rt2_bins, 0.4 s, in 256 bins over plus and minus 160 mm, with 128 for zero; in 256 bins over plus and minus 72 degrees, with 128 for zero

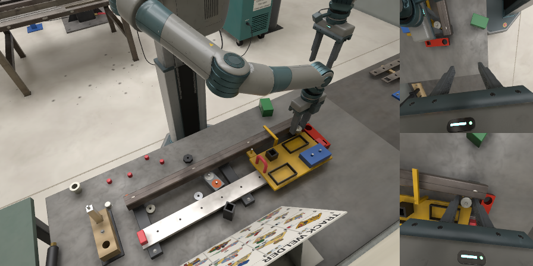R 528 200 70, -1 -1 -100, 1 100 -1, 42. L 423 362 258, 0 0 -100, -100 3 0, 69. Base. Camera 926 -448 835, -58 30 -76, 51 86 -5

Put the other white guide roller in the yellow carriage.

0 128 128 135 129 128 127 172 128 128 128 128 128 128 118 128 128 128
